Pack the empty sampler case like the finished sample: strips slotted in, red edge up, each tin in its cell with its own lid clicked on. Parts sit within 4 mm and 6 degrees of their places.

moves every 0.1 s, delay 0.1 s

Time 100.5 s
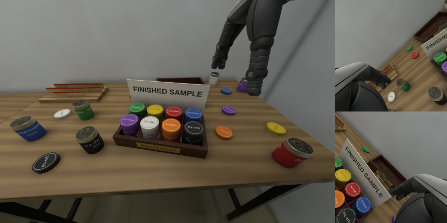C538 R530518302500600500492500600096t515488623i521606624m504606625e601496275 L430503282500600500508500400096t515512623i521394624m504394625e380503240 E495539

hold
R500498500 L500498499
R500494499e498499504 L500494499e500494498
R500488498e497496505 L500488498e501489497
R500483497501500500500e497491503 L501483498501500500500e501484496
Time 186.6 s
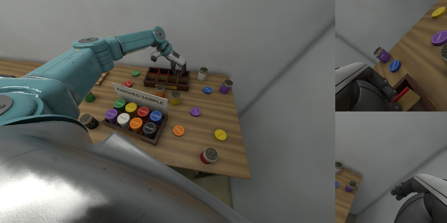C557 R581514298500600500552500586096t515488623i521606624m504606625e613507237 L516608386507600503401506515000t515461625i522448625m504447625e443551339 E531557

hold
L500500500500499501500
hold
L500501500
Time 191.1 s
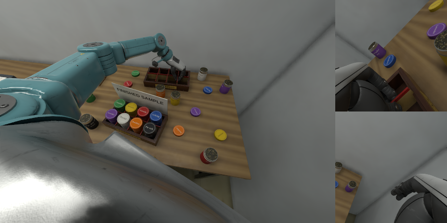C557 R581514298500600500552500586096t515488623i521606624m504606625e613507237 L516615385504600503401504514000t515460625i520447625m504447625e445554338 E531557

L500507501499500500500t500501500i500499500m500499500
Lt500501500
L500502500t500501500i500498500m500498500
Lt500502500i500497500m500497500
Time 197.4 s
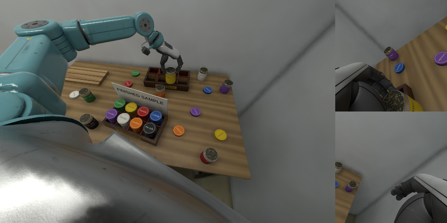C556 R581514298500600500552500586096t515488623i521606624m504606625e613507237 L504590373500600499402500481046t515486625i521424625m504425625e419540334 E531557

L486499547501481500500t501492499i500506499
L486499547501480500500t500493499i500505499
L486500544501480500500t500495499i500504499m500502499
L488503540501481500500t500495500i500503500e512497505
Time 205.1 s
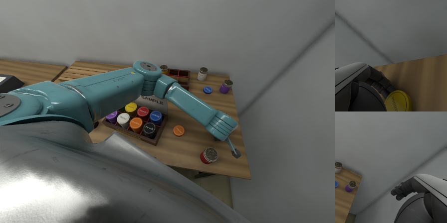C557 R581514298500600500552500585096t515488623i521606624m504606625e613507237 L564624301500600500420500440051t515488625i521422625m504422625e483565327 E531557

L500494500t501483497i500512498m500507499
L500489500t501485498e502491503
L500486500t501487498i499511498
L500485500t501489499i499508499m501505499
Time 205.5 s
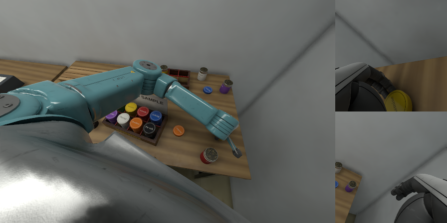C557 R581514298500600500552500585096t515488623i521606624m504606625e613507237 L563622301500600500420500440047t515486624i522424625m504424625e483563327 E531557

L500486500t500490499i499507499m501504499
L500487501t500491499i500506499
L500492500m500503499
Lt500492500m500503500
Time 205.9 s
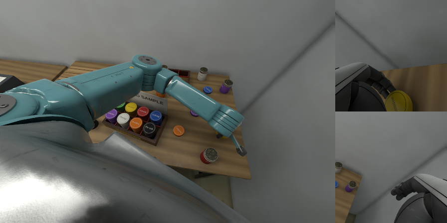C557 R581514298500600500552500585096t515488623i521606624m504606625e613507237 L563616301500600500420500440048t515487624i521424625m504424625e483560328 E531557

Li499505500
hold
Lt501490499
L496499504t501491499
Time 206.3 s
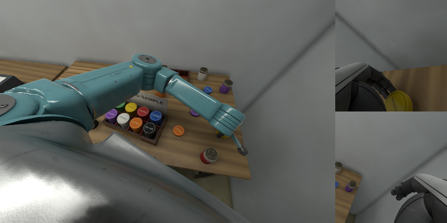C557 R581514298500600500552500586096t515488623i521606624m504606625e613507237 L563615301500600500420500440049t515487625i521424626m504424626e483560328 E531557

L487497512t500492499i500505499
L477495521t500493499m500503499
L468494530t500494499i500504499e462489518
L463493536500500501500
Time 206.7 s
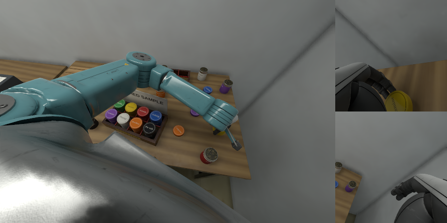C557 R581514298500600500552500586096t515488623i521606624m504606625e613507237 L557614307500600500420500440049t515488624i521424625m504424625e473558334 E531557

L461492539501500501500t500491499i500505499
L462491540t500489499i500506499
L463491541m500503499e450484508
L464492542e451482505
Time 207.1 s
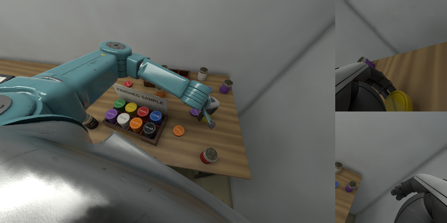C557 R581514298500600500552500586096t515488623i521606624m504606625e613507237 L543611321500600501420500440048t515487624i521424625m504424625e457554338 E531557

L465492543500500501500
L467492544
L468491545
L469491546501500501500
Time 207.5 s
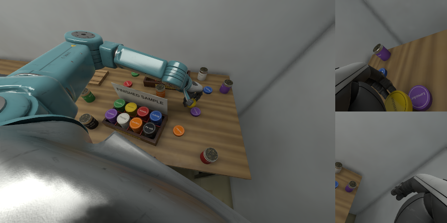C557 R581514298500600500552500586096t515488623i521606624m504606625e613507237 L528607339499600501420500440048t515487624i521424625m504424625e437547339 E531557

L471491547
L472492548
L473492548e480489494
L475491549e487489496
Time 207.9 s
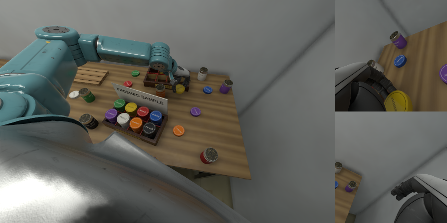C557 R581514298500600500552500586096t515488623i521606624m504606625e613507237 L515603358498600501420499440048t515487624i521424625m504424625e424543336 E531557

L476491550
L477492550501500500500
L478491551
L480492551501500501500t501490500
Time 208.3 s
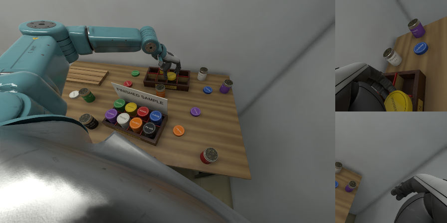C557 R581514298500600500552500585096t515488623i521606624m504606625e613507237 L504599381499600502420500440048t515487624i521424625m504424625e421540335 E531557

L482492550
L485494543
L489495533
L493497520
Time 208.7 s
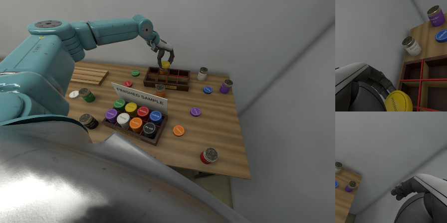C557 R581514298500600500552500585096t515488623i521606624m504606625e613507237 L497596399498600502420499440048t515487625i521424625m504424625e426541336 E531557

L497499509
L499500502501499500500
hold
L500500500501500500500
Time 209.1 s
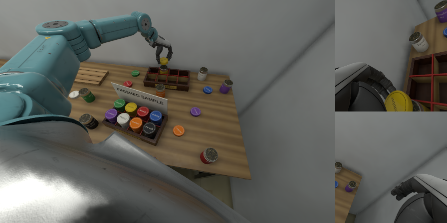C557 R581514298500600500552500586096t515488623i521606624m504606625e613507237 L496596404498600502420500440048t515487625i521424625m504424625e428541337 E531557

hold
L500504500
L500507500
L500508500t501491499
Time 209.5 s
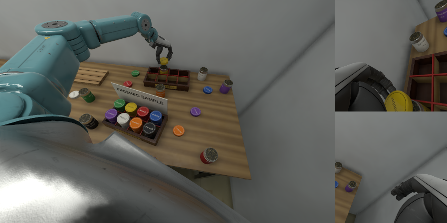C556 R581514298500600500552500586096t515488623i521606624m504606625e613507237 L495597404498600503420500440048t515487625i521424625m504424625e428542337 E531557

L500507500
L500507500
L500507500499500500500
L500507500
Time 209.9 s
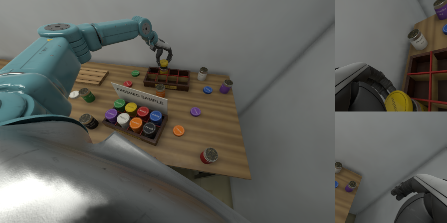C557 R581514298500600500552500586096t515488623i521606624m504606625e613507237 L495600404498600503420500440048t516487625i521424625m504424625e429543337 E531557

L500507499
L500506499
L500506500e501499500
L500507500
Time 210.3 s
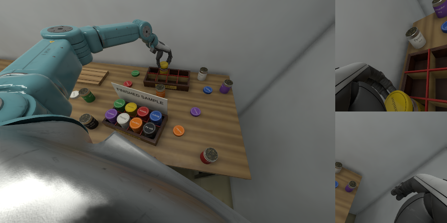C557 R581514298500600500552500586096t515488623i521606624m504606625e613507237 L495602404498600502420500440048t516487625i521424625m504424625e429544337 E531557

L500507500
L500507500
L500506501
L500504500
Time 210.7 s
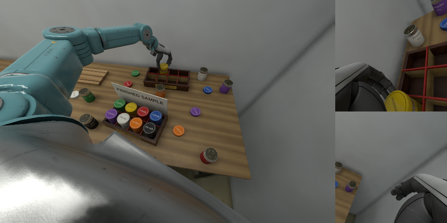C557 R581514298500600500552500586096t515488623i521606624m504606625e613507237 L495605404498600502420500440048t516487625i521424625m504424625e430545337 E531557

hold
hold
hold
L500501500t501481498i499511499m501506499
L500502500t502469493i499519496m501510497
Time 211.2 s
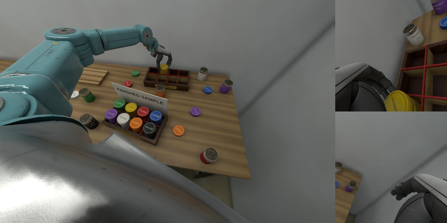C557 R581514298500600500552500585096t515488623i521606624m504606625e613507237 L495606404498600502420500440048t516487625i521424625m504424625e430545337 E531557

L500505500t503463490i499523494m501512496
L500506500m500513496
L500507500t502464490i499524494m500514496
L500510500
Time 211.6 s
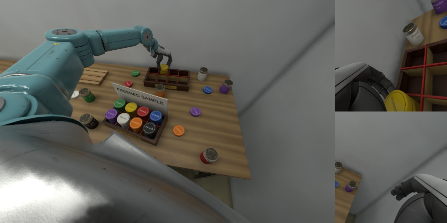C556 R581514298500600500552500585096t515488623i521606624m504606625e613507237 L496607404498600502420500440046t516485624i521425625m504425625e430546337 E531557

L499512500
L499514500
L499515500
L498514500
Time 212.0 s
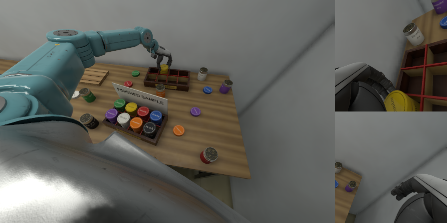C556 R581514298500600500552500586096t515488623i521606624m504606625e613507238 L496608405499600503420501440046t516487624i521426625m504426624e430546338 E531557

L498509500
L498505500
L498502500
L499498500
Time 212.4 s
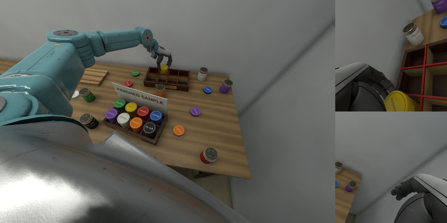C556 R581514298500600500552500585096t515488623i521606624m504606625e613507237 L496608405498600502420500440046t516487624i522426625m504426624e430546337 E531557

L499495500
L499492500
hold
L500497500
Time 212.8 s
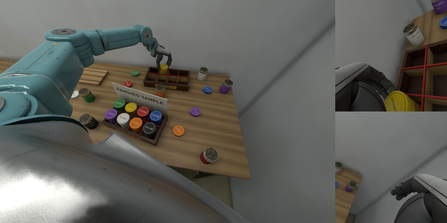C557 R581514298500600500552500585096t515488623i521606624m504606625e613507237 L495605404498600502420500440046t515487624i522426625m504426625e429545337 E531557

hold
hold
L500500500500500499500
L500501500500500498500
L499503500499500498500
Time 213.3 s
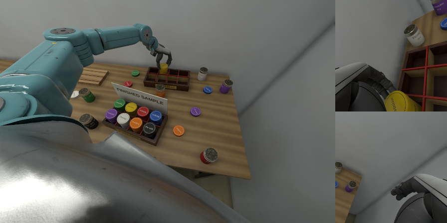C557 R581514298500600500552500586096t515488623i521606624m504606625e613507237 L495605404498600502420500440046t515487624i522426625m504426625e429545337 E531557

L499503500499500498500t502471494i499518496m501509498
L500504499t500490499i500506499m500503499
L500505499500500499500t500501500i500499500m500499500
Lt500501500i500499500
